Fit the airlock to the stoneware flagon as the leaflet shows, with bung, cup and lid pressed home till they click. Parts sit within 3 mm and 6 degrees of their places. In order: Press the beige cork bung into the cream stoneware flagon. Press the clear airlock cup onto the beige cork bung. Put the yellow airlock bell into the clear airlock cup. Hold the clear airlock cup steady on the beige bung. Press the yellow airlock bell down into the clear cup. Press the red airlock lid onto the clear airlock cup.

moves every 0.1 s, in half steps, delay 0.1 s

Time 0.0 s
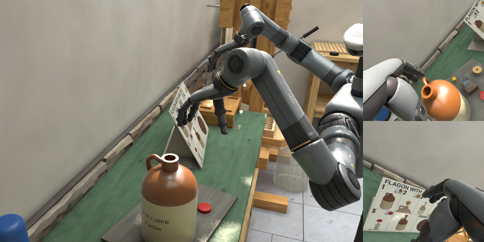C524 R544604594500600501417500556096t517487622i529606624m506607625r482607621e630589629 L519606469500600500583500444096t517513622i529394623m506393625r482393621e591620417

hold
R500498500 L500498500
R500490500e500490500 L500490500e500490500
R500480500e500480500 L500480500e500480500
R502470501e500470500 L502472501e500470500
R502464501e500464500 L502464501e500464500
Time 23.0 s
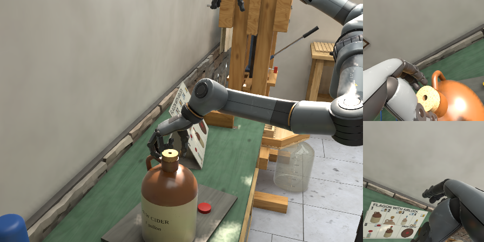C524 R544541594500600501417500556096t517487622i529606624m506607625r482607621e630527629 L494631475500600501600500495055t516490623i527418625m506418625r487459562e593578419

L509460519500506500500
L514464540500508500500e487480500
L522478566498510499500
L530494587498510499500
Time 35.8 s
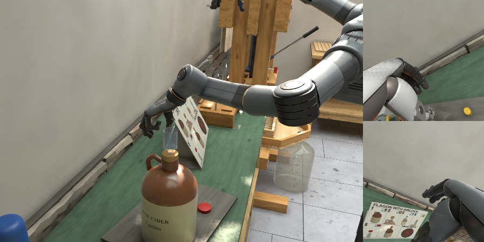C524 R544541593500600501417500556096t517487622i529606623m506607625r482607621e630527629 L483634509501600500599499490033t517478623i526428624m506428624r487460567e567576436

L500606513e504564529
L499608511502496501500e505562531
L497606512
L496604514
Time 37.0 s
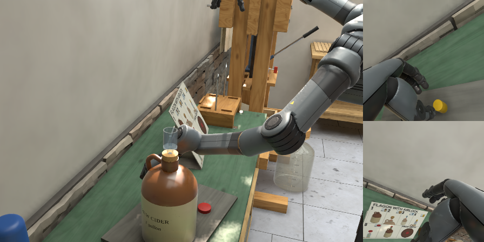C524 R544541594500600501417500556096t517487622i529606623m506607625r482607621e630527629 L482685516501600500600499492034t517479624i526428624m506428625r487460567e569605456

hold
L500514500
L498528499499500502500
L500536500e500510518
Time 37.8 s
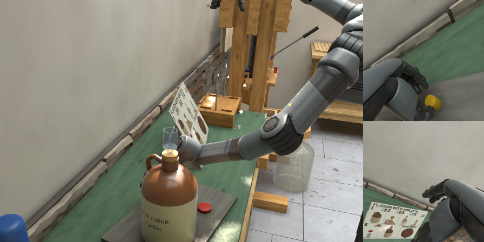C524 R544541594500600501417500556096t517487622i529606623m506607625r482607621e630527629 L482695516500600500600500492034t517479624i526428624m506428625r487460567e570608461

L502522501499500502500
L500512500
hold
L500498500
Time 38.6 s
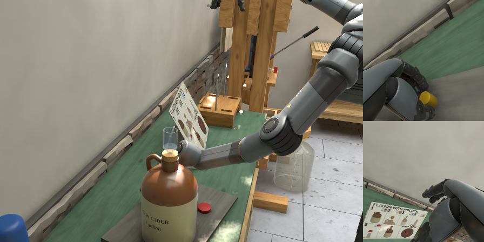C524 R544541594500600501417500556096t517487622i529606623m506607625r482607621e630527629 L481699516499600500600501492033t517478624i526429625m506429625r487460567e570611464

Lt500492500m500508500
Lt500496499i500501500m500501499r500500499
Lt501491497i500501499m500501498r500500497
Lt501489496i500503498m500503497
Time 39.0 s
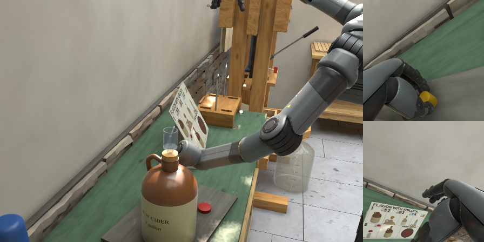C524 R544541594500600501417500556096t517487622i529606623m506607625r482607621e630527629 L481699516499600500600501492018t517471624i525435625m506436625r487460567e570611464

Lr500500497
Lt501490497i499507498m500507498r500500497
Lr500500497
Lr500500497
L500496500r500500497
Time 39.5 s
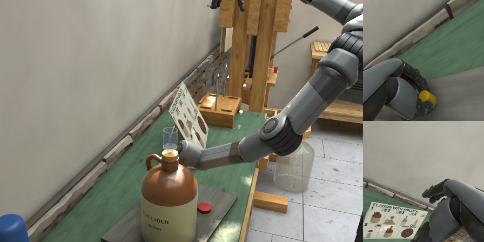C524 R544541594500600501417500556096t517487622i529606623m506607625r482607621e630527629 L481699516499600500600501492016t517469623i525435624m506437624r487460562e570611464

L500480500
L501462498m500505498r500499497
L502442496
L503428495
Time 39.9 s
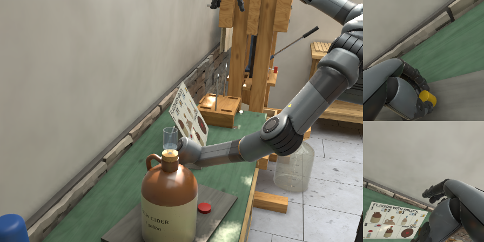C524 R544541594500600501417500556096t517487622i529606623m506607625r482607621e630527629 L481695516499600500600501492016t517469623i525436624m506437625r487459559e570609461

L502414490r500499499e490458451
L503402488e487448448
L504396486
L504396486
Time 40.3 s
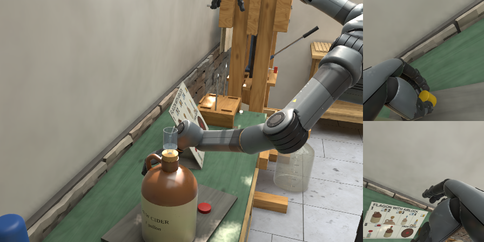C524 R544541594500600501417500556096t517487622i529606623m506607625r482607621e630527629 L482679514499600500600501492016t517469623i525436624m506437625r487458557e569601450

L504394486
L503394488
L503396488e493438468
L504394486e495434469
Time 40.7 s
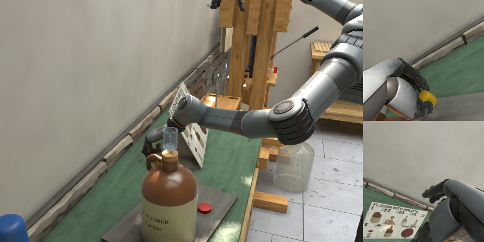C524 R544541594500600501417500556096t517487622i529606623m506607625r482607621e630527629 L483653511499600500600501492016t517469623i525436624m506437625r487458557e568589441

L502394486501498498500e498436472
L502394486e497436479
L504394486
L504392486
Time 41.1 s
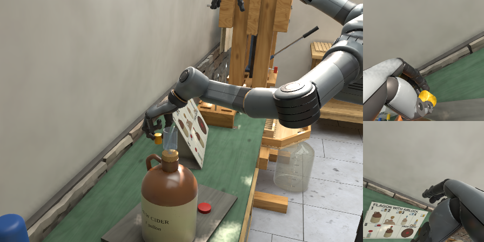C524 R544541594500600501417500556096t517487622i529606623m506607625r482607621e630527629 L484630508499600500600501493016t517469623i525436624m506437625r487458557e567575435

L503394484
L507400477
L511416457
L521440441e546462464
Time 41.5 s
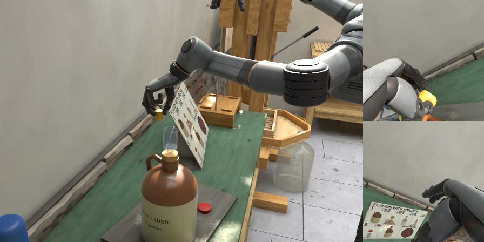C524 R544541594500600501417500556096t517487622i529606623m506607625r482607621e630527629 L485608504499600500600501493016t517469623i525436624m506437625r487458557e569561431

L527468429e554526461
L528492418e555562464
L524506416e557560469
L522510424
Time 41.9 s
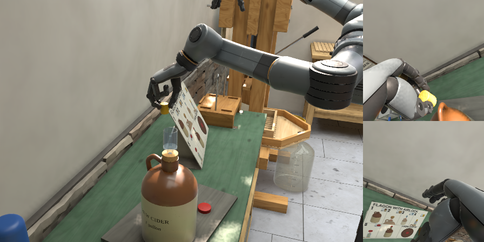C524 R544541594500600501417500556096t517487622i529606623m506607625r482607621e630527629 L491599489499600500600501493016t517469623i525436624m506437625r487458557e580563423

L518508442
L513506464
L507504481
L501502494
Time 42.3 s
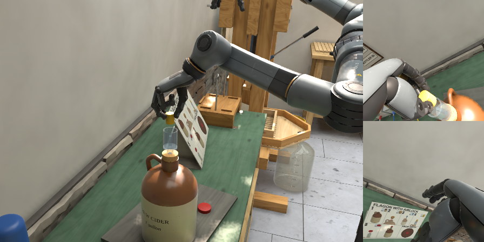C524 R544541594500600501417500556096t517487622i529606623m506607625r482607621e630527629 L494601476499600500600501493016t517469623i525436624m506437625r487458557e590571419

hold
hold
L501512498501500503500
L502522496501500507500
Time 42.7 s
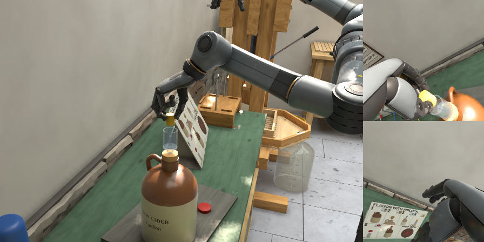C524 R544541594500600501417500556096t517487622i529606623m506607625r482607621e630527629 L494601475499600500600501493016t517469623i525436624m506437625r487458557e590572419

L502522496
L501516498
L500516500499500502500
L500516500
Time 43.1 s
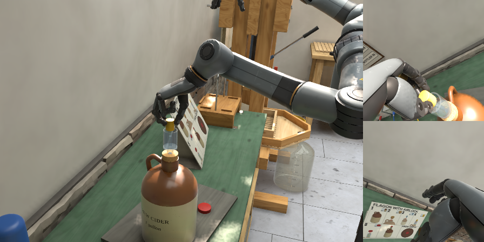C524 R544541594500600501417500556096t517487622i529606623m506607625r482607621e630527629 L494605475496600500600504493016t517469623i525436624m506437625r487458557e592574418

L502516501
L502516501
L502510501
hold
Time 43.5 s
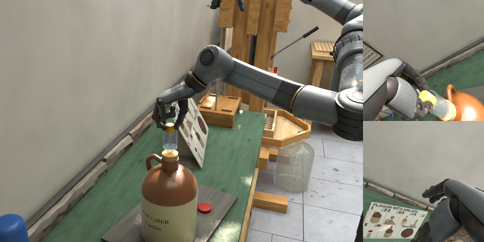C524 R544541594500600501417500556096t517487622i529606623m506607625r482607621e630527629 L494609475495600500600505493016t517469623i525436624m506437624r487458557e593575418

hold
hold
L501502498
L501500498t501492498i500504499m500504498
L500498500t500497500i500502500m500501500
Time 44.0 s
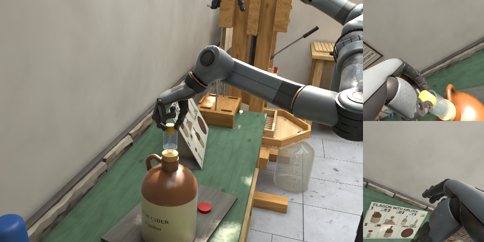C524 R544541594500600501417500556096t517487622i529606623m506607625r482607621e630527629 L495609475496600500600504493016t517469623i525436624m506437625r487458557e593575418

Lt500501500i500499500m500499500
Lt500501500i500499500m500499500
Lt500502500i500498500m500498500
L500500500t500502500i500497500m500497500
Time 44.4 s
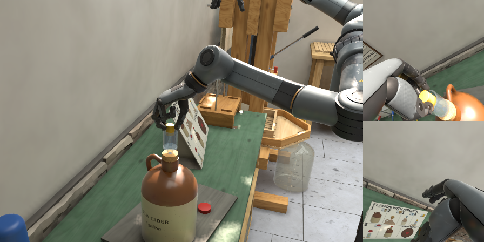C524 R544541594500600501417500556096t517487622i529606623m506607625r482607621e630527629 L494609475496600500600504493020t517471624i525434625m506435625r487458557e593575418

Lt500503500i500496500m500496500
Lt500503500i500498500r500501502
Lm500498500r500501505
Lt500502500r500502506
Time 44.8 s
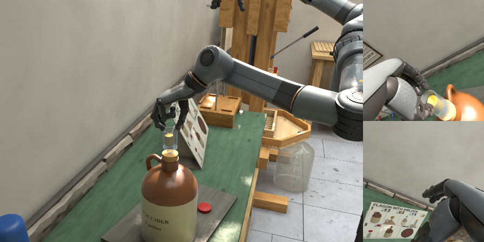C524 R544541594500600501417500556096t517487622i529606623m506607625r482607621e630527629 L494609475496600500600504493027t517474624i526431625m506431625r487458558e593575418

Lr500501506
Lr500500505
Lr500500503
Lr500500502
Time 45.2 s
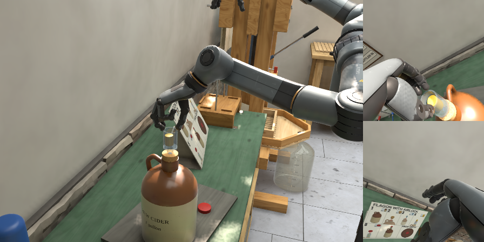C524 R544541594500600501417500556096t517487622i529606623m506607625r482607621e630527629 L494609475496600500600504493028t517476624i526431625m506431625r487460565e593575418

hold
hold
hold
hold
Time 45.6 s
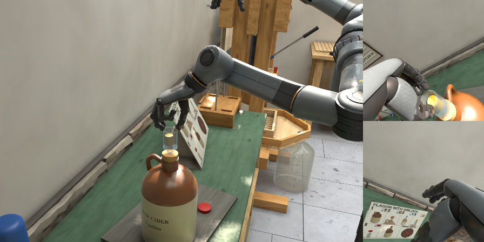C524 R544541594500600501417500556096t517487622i529606623m506607625r482607621e630527629 L494609475496600500600504493028t517476624i526431625m506431625r487460567e593575418

hold
hold
hold
hold
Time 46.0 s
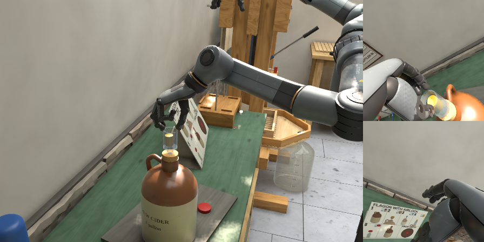C524 R544541594500600501417500556096t517487622i529606623m506607625r482607621e630527629 L494609475496600500600504493028t517476624i526431625m506431625r487460567e593575418

hold
hold
hold
hold
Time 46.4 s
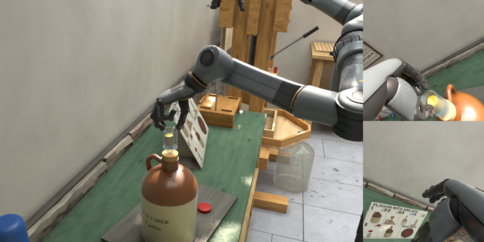C524 R544541594500600501417500556096t517487622i529606623m506607625r482607621e630527629 L494609475496600500600504493028t517476624i526431625m506431625r487460567e593575418

hold
hold
hold
hold
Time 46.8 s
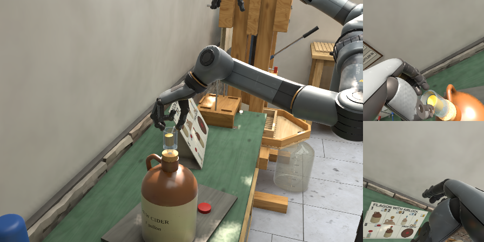C524 R544541594500600501417500556096t517487622i529606623m506607625r482607621e630527629 L494609475496600500600504493028t517476624i526431625m506431625r487460567e593575418

hold
hold
hold
hold
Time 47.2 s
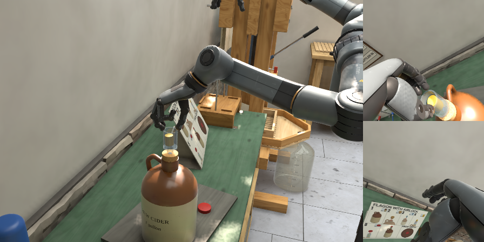C524 R544541594500600501417500556096t517487622i529606623m506607625r482607621e630527629 L494609475496600500600504493028t517476624i526431625m506431625r487460567e593575418

hold
hold
hold
hold
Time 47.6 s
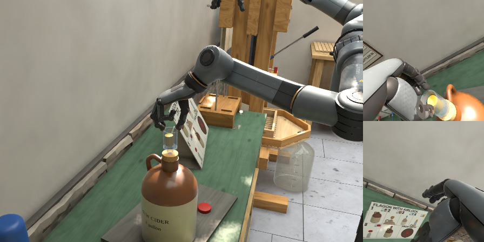C524 R544541594500600501417500556096t517487622i529606623m506607625r482607621e630527629 L494609475496600500600504493028t517476624i526431625m506431625r487460567e593575418

L503484499501500498500
L508470497500500496500
L525474494499500493500
L544486487500500491500
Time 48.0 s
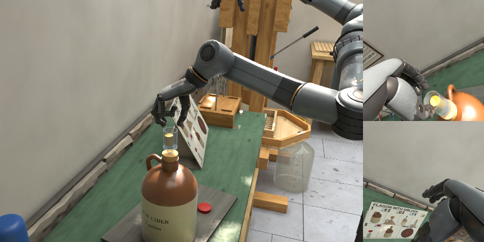C524 R544541594500600501417500556096t517487622i529606623m506607625r482607621e630527629 L495605474497600500600503493028t517476624i526431625m506431625r487460567e593574418

L553494485500500491500e536506488
L552496484500502491500
L542498486500502491500
L528498491
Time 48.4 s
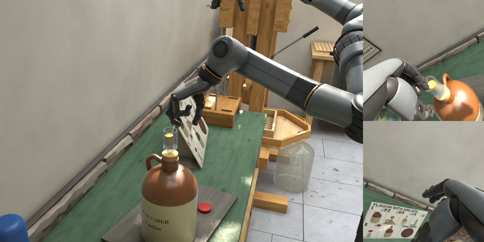C524 R544541594500600501417500556096t517487622i529606623m506607625r482607621e630527629 L507603471504600500600496492028t517476624i526431625m506431625r487460567e600576416

L514500498
hold
hold
hold
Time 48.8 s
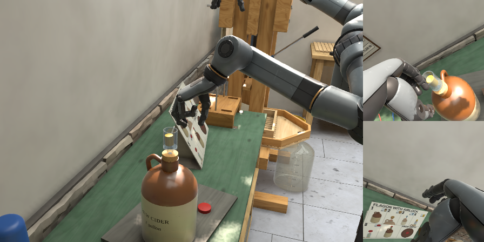C524 R544541594500600501417500556096t517487622i529606623m506607625r482607621e630527629 L510603470505600500600495492028t517476624i526431625m506431625r487460567e603577416

Li500499500
Lt515494500i501489501m500495501r500500501
Lt539477493i503464497m500479505r500501515
Lt550457478i506446486m500451499r499474547
Lt537443462i506442473m500435485r494424546
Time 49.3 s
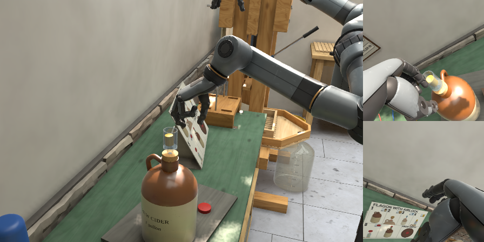C524 R544541594500600501417500556096t517487622i529606623m506607625r482607621e630527629 L510603470505600500600495492032t534469623i527417626m506423627r487461570e602577416

Lt503441457i504464478m500447479r492403517
Lt489462471i502485488m500470482r493425487
Lt489484488i501495494r497468482
Lt493497500i500501501m500501501r499491492
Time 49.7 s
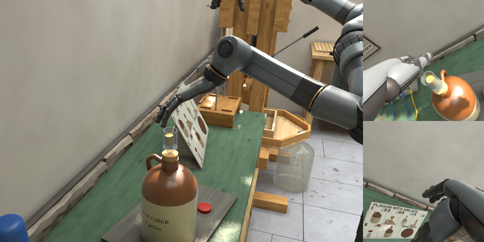C524 R544541594500600501417500556096t517487622i529606623m506607625r482607621e630527629 L510603470506600500600494492027t566403578i533362601m506356610r480369609e602577416

Lt495506509i499507507m500548519r502521513
Lt489513515i498521517m500595498r507575512
Lt481519515i497525517m500594458r508599475
Lt480517510i498519512m500556443r505572442
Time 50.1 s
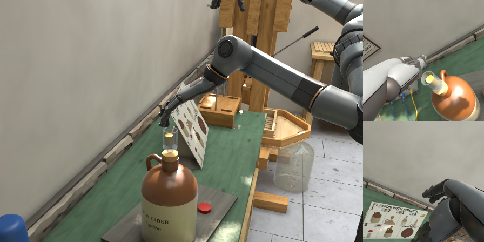C524 R544541594500600501417500556096t517487622i529606623m506607625r482607621e630527629 L510603470505600500600495492002t557405584i532369608m506405626r482390619e602577416

Lt486508503i499511506
Lt494506503m500502487
Lt497502501m500500493r500500494
L500502500m500499495r500500498
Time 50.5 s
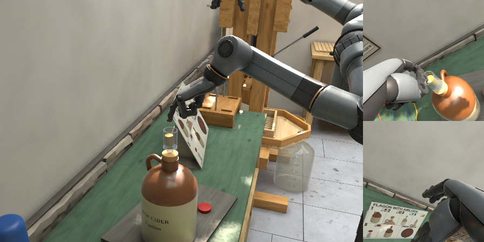C524 R544541594500600501417500556096t517487622i529606623m506607625r482607621e630527629 L510603470505600500600495492000t537420593i530389620m506461570r487462562e602577416

L500510500t499501501
L501520498t499501500r500500499
L501526498
L501526498
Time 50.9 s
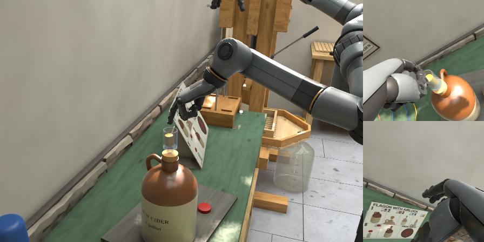C524 R544541594500600501417500556096t517487622i529606623m506607625r482607621e630527629 L510606470506600500600494492000t535422595i530390621m506460565r487462560e603578416

L502524501
L502522501
hold
L500504500
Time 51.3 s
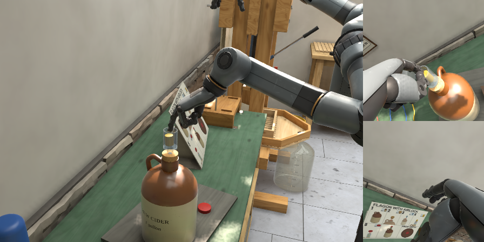C524 R544541594500600501417500556096t517487622i529606623m506607625r482607621e630527629 L510611470506600500600494492000t535423594i530390621m506460565r487463559e604579416

L500500500
hold
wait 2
L500500500
L500502500
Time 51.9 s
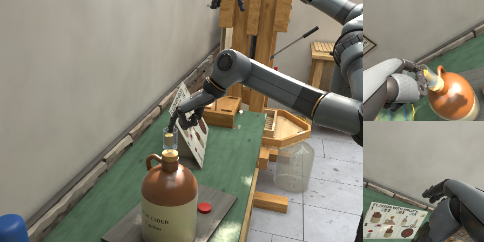C524 R544541594500600501417500556096t517487622i529606623m506607625r482607621e630527629 L510612470505600500600495492000t535423594i530390621m506460565r487463559e604579416

hold
L500502500
L500504500
hold
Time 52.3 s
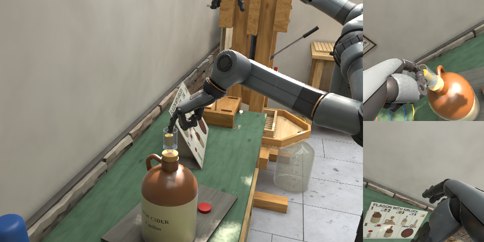C524 R544541594500600501417500556096t517487622i529606623m506607625r482607621e630527629 L510612470505600500600495492000t535423594i530390621m506460565r487463559e604579416

L500502500
L500502500
L500504500
hold
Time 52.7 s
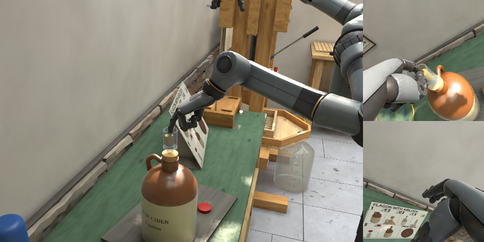C524 R544541594500600501417500556096t517487622i529606623m506607625r482607621e630527629 L510613470505600500600495492000t535423594i530390621m506460565r487463559e605579416

L502502501
L502502501
L500504500
L500504500
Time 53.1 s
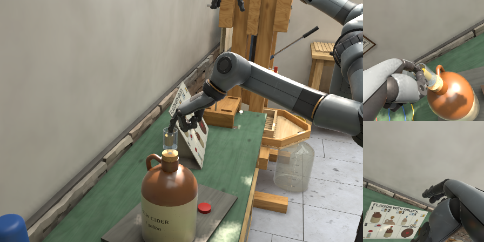C524 R544541594500600501417500556096t517487622i529606623m506607625r482607621e630527629 L510614470505600500600495492000t535423594i530390621m506460565r487463559e605579416

L500500500
Li500500499
L500500500
hold
Li500501500
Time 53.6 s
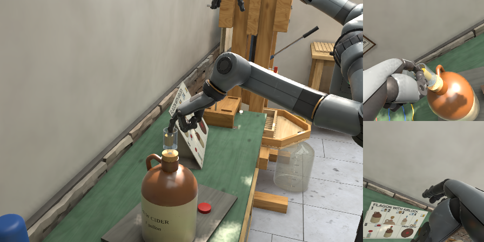C524 R544541594500600501417500556096t517487622i529606623m506607625r482607621e630527629 L510614470505600500600495492000t535423594i530389620m506460565r487463559e605580416

hold
Li500502501
hold
L503502499i500502501
Li500501501
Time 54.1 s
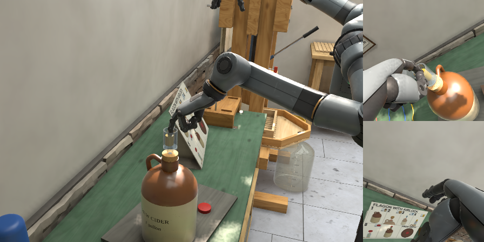C524 R544541594500600501417500556096t517487622i529606623m506607625r482607621e630527629 L510614470505600500600495492000t535423594i529391620m506460565r487463559e605580416

hold
L504500500i500500501
hold
L502502501
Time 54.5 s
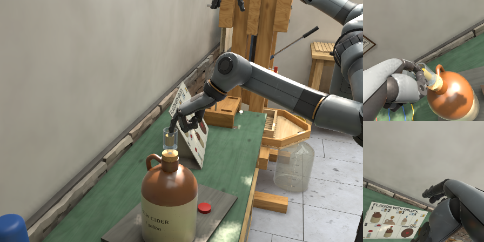C524 R544541594500600501417500556096t517487622i529606623m506607625r482607621e630527629 L510614470505600500600495492000t535423594i530390621m506460565r487463559e605580416

L502502501i500501500
Li500502500
Li500501500
Li500501500
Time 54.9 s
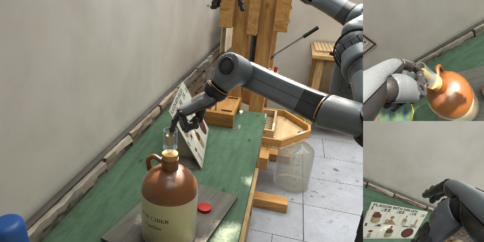C524 R544541594500600501417500556096t517487622i529606623m506607625r482607621e630527629 L511614470505600500600495492000t535423594i530390621m506460565r487463559e606580416

hold
L503500499
L502496501
L500490500
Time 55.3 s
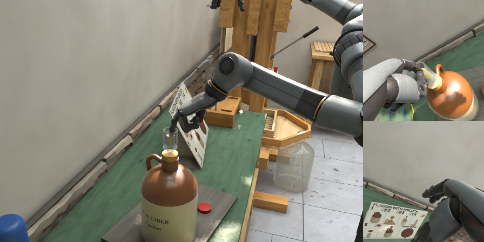C524 R544541594500600501417500556096t517487622i529606623m506607625r482607621e630527629 L511614470505600500600495492000t535423594i530390620m506460565r487463559e606580416

L500480500
L500472500
L499466502
L499464502
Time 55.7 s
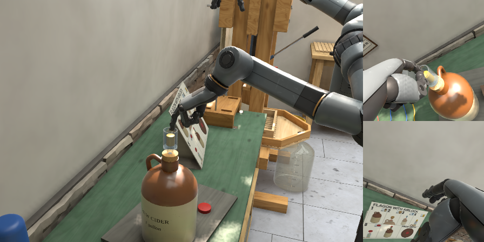C524 R544541594500600501417500556096t517487622i529606623m506607625r482607621e630527629 L511609470505600500600495492000t535423594i530390621m506460565r487463559e605579416

L500466500
L500472500
L500482500
hold
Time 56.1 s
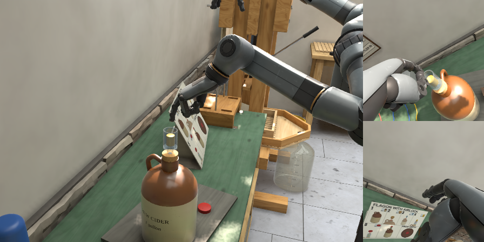C524 R544541594500600501417500556096t517487622i529606623m506607625r482607621e630527629 L511602470505600500600495492000t535423594i530390621m506460565r487463559e603578416

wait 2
Lt500501501
Lt499514514i500501501m500501510
Lt495539528i500502502m500492537r500499502
Lt489566529i500503503m500464555r500499504
